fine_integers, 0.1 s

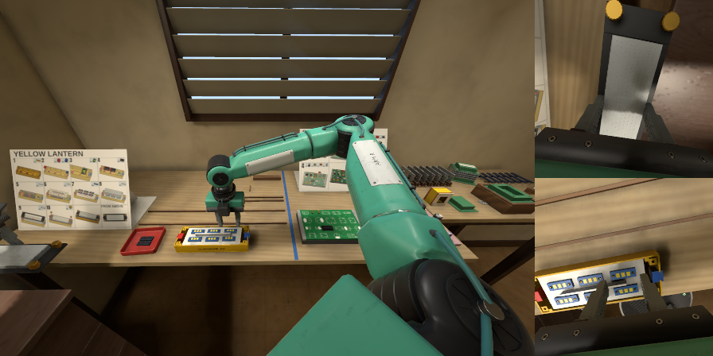R 531 -202 82, 0 0 -100, -60 -80 0, 47. L 750 327 128, 0 -1 -100, -81 59 -1, 57. Base. Camera 126 -53 547, 66 -50 -56, -61 -80 0
53112,-20203,8154,29807,-9893,39,4707,75018,32736,12760,-14263,27981,-107,5735,0,0,0

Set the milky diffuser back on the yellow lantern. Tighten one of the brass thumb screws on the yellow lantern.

53093,-20216,8104,29799,-9903,34,4707,75024,32701,12783,-14261,27977,-83,5243,1,0,0
